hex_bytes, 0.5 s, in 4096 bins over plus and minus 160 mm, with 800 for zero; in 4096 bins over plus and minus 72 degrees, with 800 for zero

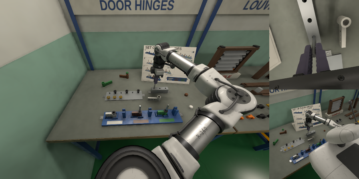R 151 405 508, 1 100 1, 4 1 -100, 9. Base. Camera 519, 0 69 72, 100 0 0

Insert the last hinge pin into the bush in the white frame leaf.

446ACF5CF800800800EFA800800800
